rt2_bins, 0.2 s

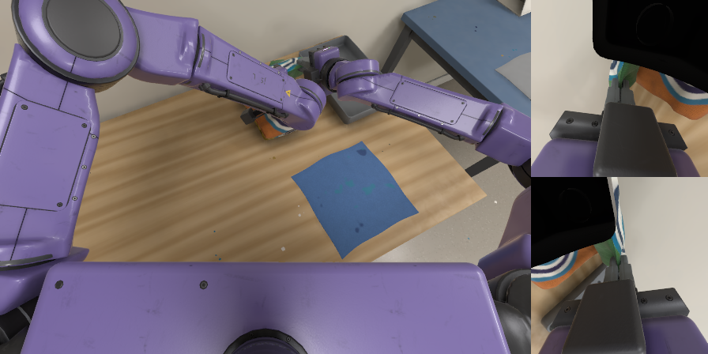R 641 -98 175, 78 39 -50, 44 23 87, 6. L 586 14 171, 78 39 -50, -45 -22 -87, 6. Base. Head 0 66. Camera 110 0 654, 41 0 -91, 0 -100 0

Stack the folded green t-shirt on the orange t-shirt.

0 119 123 118 128 128 128 244 119 123 118 128 128 128 241 128 128 128 128 128
